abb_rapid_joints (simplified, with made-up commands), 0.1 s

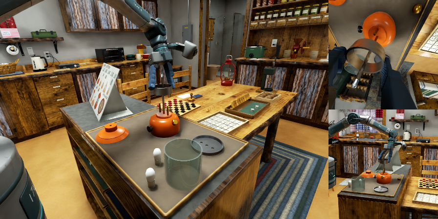R joints -15 53 64 -25 74 120, 700 73 208, -5 -43 -90, 100 -10 0, 80. Torso joints 289. Camera 251 -470 388, 56 74 -37, 79 -61 -5
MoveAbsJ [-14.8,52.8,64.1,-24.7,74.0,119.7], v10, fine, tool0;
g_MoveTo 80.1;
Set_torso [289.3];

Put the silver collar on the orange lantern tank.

MoveAbsJ [-14.7,56.2,65.5,-25.3,69.4,121.7], v300, fine, tool0;
g_MoveTo 75.0;
